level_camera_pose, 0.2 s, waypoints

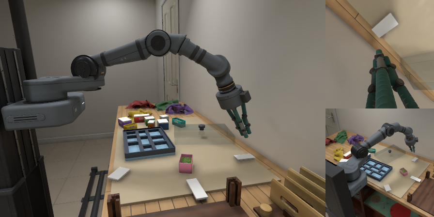R 330 292 766, 42 91 5, -90 42 -15, 15. Base. Camera 396, -1 23 97, 100 3 0
R582573441542591505410542485015 B500500500

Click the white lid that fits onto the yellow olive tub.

R590579434546589506412546486015
